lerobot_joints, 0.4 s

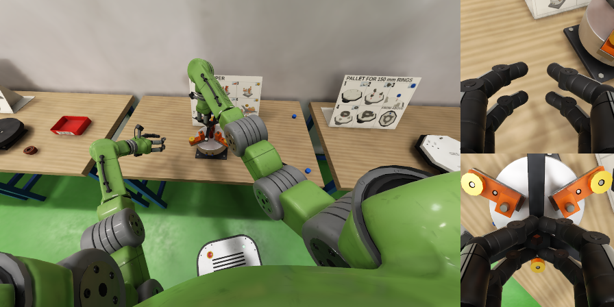R joints -17 50 39 14 46 -129 107, 662 -25 196, 0 0 -100, 71 -70 0, 0, tips 20 -5 143, 18 7 144, -18 7 144, -18 -8 145. L joints 20 -16 95 13 67 -78 46, 642 230 141, 61 -46 -64, -60 -80 0, 19, tips 18 18 147, 18 -18 147, -18 -18 147, -18 18 146. Torso joints 756. Base. Camera 105 -13 741, 54 -12 -83, -21 -98 0
{"right_j1.pos": -16.6, "right_j2.pos": 49.8, "right_j3.pos": 39.0, "right_j4.pos": 14.1, "right_j5.pos": 46.1, "right_j6.pos": -128.8, "right_j7.pos": 107.3, "right_grip.pos": 0, "right_thumb_x.pos": 20.0, "right_thumb_y.pos": -4.8, "right_thumb_z.pos": 143.3, "right_index_x.pos": 18.4, "right_index_y.pos": 7.5, "right_index_z.pos": 144.2, "right_middle_x.pos": -18.4, "right_middle_y.pos": 7.2, "right_middle_z.pos": 144.0, "right_ring_x.pos": -18.4, "right_ring_y.pos": -8.2, "right_ring_z.pos": 144.6, "left_j1.pos": 20.1, "left_j2.pos": -16.4, "left_j3.pos": 94.7, "left_j4.pos": 13.2, "left_j5.pos": 67.0, "left_j6.pos": -78.4, "left_j7.pos": 45.7, "left_grip.pos": 15, "left_thumb_x.pos": 18.1, "left_thumb_y.pos": 17.6, "left_thumb_z.pos": 146.9, "left_index_x.pos": 18.4, "left_index_y.pos": -17.9, "left_index_z.pos": 146.6, "left_middle_x.pos": -18.4, "left_middle_y.pos": -18.0, "left_middle_z.pos": 146.5, "left_ring_x.pos": -18.4, "left_ring_y.pos": 17.9, "left_ring_z.pos": 146.4, "t1.pos": 756.2, "forward.pos": 0.0, "left.pos": 0.0, "turn_left.pos": 0.0}

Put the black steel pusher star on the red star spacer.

{"right_j1.pos": -16.5, "right_j2.pos": 47.5, "right_j3.pos": 38.3, "right_j4.pos": 16.1, "right_j5.pos": 44.6, "right_j6.pos": -126.2, "right_j7.pos": 105.1, "right_grip.pos": 0, "right_thumb_x.pos": 18.8, "right_thumb_y.pos": 8.1, "right_thumb_z.pos": 136.3, "right_index_x.pos": 18.4, "right_index_y.pos": -15.6, "right_index_z.pos": 131.2, "right_middle_x.pos": -18.4, "right_middle_y.pos": -15.6, "right_middle_z.pos": 131.0, "right_ring_x.pos": -18.4, "right_ring_y.pos": 15.9, "right_ring_z.pos": 130.6, "left_j1.pos": 20.1, "left_j2.pos": -16.5, "left_j3.pos": 94.7, "left_j4.pos": 13.2, "left_j5.pos": 67.1, "left_j6.pos": -78.4, "left_j7.pos": 45.6, "left_grip.pos": 16, "left_thumb_x.pos": 18.2, "left_thumb_y.pos": 17.6, "left_thumb_z.pos": 146.9, "left_index_x.pos": 18.4, "left_index_y.pos": -17.5, "left_index_z.pos": 146.7, "left_middle_x.pos": -18.4, "left_middle_y.pos": -18.3, "left_middle_z.pos": 146.3, "left_ring_x.pos": -18.4, "left_ring_y.pos": 18.0, "left_ring_z.pos": 146.3, "t1.pos": 756.3, "forward.pos": 0.1, "left.pos": -0.1, "turn_left.pos": 0.0}
